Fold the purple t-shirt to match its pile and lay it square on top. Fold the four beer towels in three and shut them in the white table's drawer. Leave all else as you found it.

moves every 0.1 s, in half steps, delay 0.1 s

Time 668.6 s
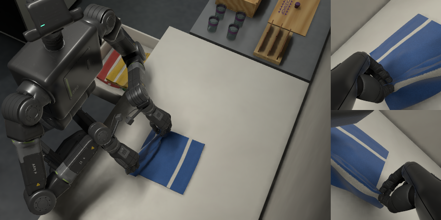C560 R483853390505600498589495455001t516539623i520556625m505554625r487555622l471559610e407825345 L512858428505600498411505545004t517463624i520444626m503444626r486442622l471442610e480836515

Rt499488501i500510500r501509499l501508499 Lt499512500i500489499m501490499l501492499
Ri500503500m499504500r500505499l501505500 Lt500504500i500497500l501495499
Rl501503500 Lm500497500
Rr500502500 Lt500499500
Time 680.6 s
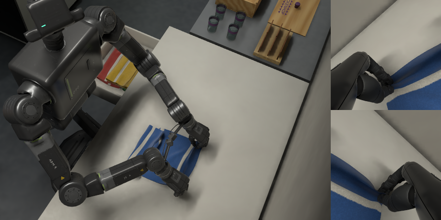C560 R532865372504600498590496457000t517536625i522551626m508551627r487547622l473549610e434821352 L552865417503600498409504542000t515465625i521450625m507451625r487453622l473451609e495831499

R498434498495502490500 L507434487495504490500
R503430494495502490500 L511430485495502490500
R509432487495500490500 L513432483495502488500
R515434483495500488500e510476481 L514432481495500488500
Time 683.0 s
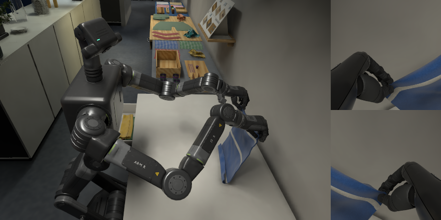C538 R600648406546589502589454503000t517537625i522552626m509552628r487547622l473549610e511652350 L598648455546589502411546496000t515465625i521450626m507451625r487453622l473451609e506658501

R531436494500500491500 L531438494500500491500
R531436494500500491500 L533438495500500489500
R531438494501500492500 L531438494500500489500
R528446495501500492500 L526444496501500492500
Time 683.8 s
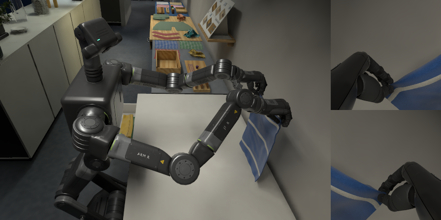C538 R613626404555584503584445503000t517538625i522552626m509552628r487547622l473549610e516639355 L611626453555584503416555496000t515464625i521449626m507451625r487453622l473451609e513642494

hold
hold
L497498501
hold
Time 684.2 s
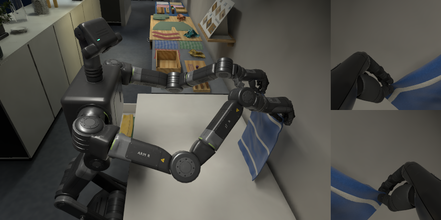C538 R614624404556583503583444503000t517538625i522552626m509553628r487547622l473549610e516638355 L612624453556583503417556496000t515464625i521449626m507451625r487453622l473451609e514640493

hold
hold
hold
L497498503
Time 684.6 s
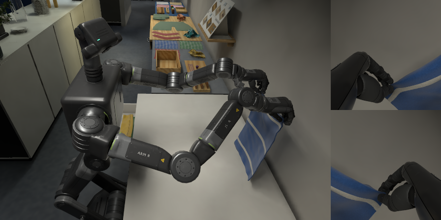C538 R614624404556583503583444503000t517538625i522552626m509553628r487547622l473549610e516638355 L612624453556583503417556496000t515464625i521449626m507451625r487453622l473451609e514641493

hold
hold
hold
hold
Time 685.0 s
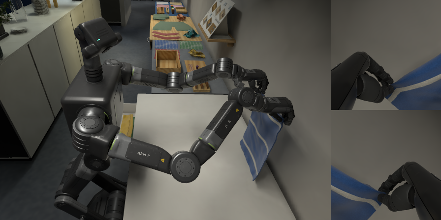C538 R614624404556583503583444503000t517538625i522552626m509553628r487547622l473549610e516638355 L612624453556583503417556496000t515464625i521449626m507451625r487453622l473451609e514641493

hold
hold
hold
hold
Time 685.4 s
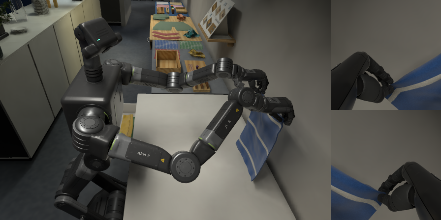C538 R614624404556583503583444503000t517538625i522552626m509553628r487547622l473549610e516638355 L612624453556583503417556496000t515464625i521449626m507451625r487453622l473451609e514641493

hold
hold
hold
hold
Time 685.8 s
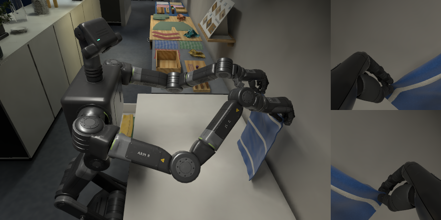C538 R614624404556583503583444503000t517538625i522552626m509553628r487547622l473549610e516638355 L612624453556583503417556496000t515464625i521449626m507451625r487453622l473451609e514641493

hold
hold
hold
hold
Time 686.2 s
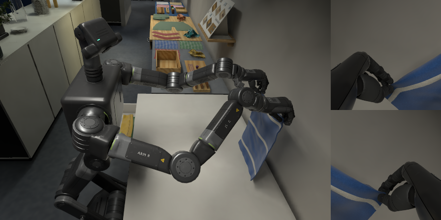C538 R614624404556583503583444503000t517538625i522552626m509553628r487547622l473549610e516638355 L612624453556583503417556496000t515464625i521449626m507451625r487453622l473451609e514641493

hold
hold
hold
hold
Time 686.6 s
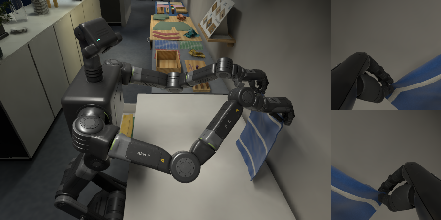C538 R614624404556583503583444503000t517538625i522552626m509553628r487547622l473549610e516638355 L612624453556583503417556496000t515464625i521449626m507451625r487453622l473451609e514641493

hold
hold
hold
hold
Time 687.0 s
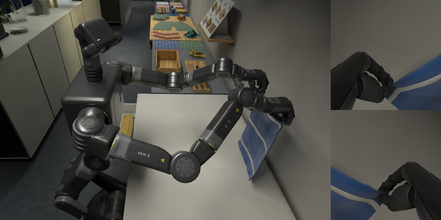C538 R614624404556583503583444503000t517538625i522552626m509553628r487547622l473549610e516638355 L612624453556583503417556496000t515464625i521449626m507451625r487453622l473451609e514641493

hold
hold
hold
hold
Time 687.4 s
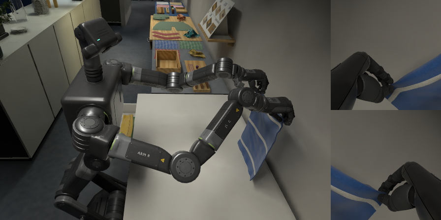C538 R614624404556583503583444503000t517538625i522552626m509553628r487547622l473549610e516638355 L612624453556583503417556496000t515464625i521449626m507451625r487453622l473451609e514641493

hold
hold
hold
hold
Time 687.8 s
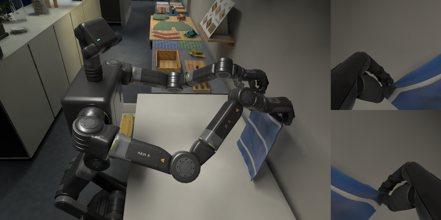C538 R614624404556583503583444503000t517538625i522552626m509553628r487547622l473549610e516638355 L612624453556583503417556496000t515464625i521449626m507451625r487453622l473451609e514641493

hold
hold
hold
hold
